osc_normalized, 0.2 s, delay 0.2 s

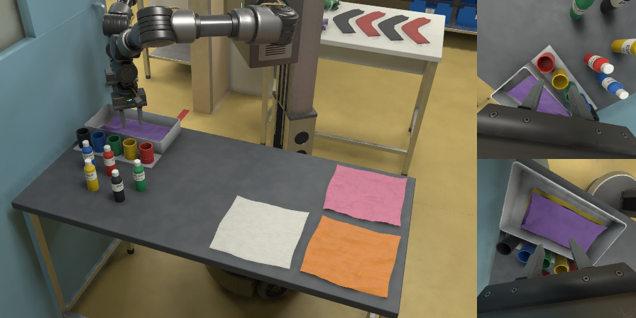R 547 -53 169, 0 0 -100, -100 -6 0, 46. L 537 121 169, -1 0 -100, 100 6 -1, 46. Base. Camera 599 1640 1142, -23 -76 -61, -96 27 1

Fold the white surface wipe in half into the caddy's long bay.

[-0.034, 0.038, -0.004, 0.000, -0.002, -0.137, 0.16, 0.063, 0.044, -0.009, 0.001, 0.005, -0.155, 0.16, 0.000, 0.000, 0.000]
